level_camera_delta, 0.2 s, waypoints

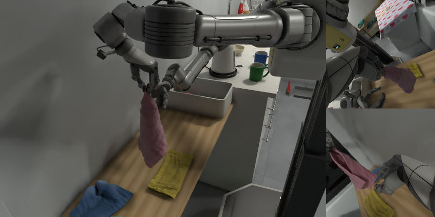R -56 588 926, 10 40 -91, -99 1 -11, 26, tips 15 29 134, 25 72 135, 6 71 135, -12 73 131. L -85 415 781, -1 99 11, -97 -4 23, 0, tips 18 -47 132, 24 -60 136, 7 -58 134, -11 -53 131. Camera 818, -3 54 84, 100 6 0

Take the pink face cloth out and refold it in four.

R498488471500503501490t501506499i500497500m500497500r500496500 L500501499500501500500t503473486i497520491m499509496r500500500
